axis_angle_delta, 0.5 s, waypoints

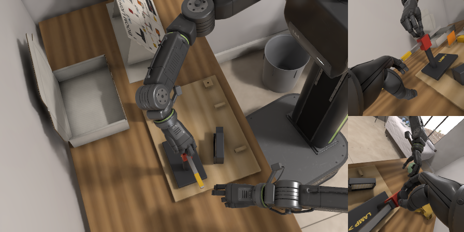R 587 54 212, 0 0 -100, -22 98 0, 20, tips 13 23 104, 20 56 105, 5 55 105, -8 34 51, -17 34 46. L 542 215 148, 15 -36 -92, -84 45 -31, 52, tips 13 -7 104, 20 -71 105, 5 -72 105, -9 -34 55, -18 -33 50. Base. Camera 769 477 1289, -17 -43 -89, -87 49 -7

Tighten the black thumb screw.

right position: -0.2 0.0 -0.1; rotation: -0.01 0.00 -1.00 63.4; gripper: 0.6; thumb: 0.1 1.0 -0.3; index: -0.1 -0.4 -0.1; middle: 0.0 -0.3 -0.1; ring: 0.0 0.1 -0.4; little: 0.0 0.0 -0.3
left position: 0.0 0.0 0.0; rotation: 0.94 -0.34 -0.01 0.1; gripper: 5.2; thumb: 0.0 0.0 0.0; index: 0.0 0.0 0.0; middle: 0.0 0.0 0.0; ring: 0.0 0.0 0.0; little: 0.1 0.0 -0.1
base: 0.0 0.0 0.0
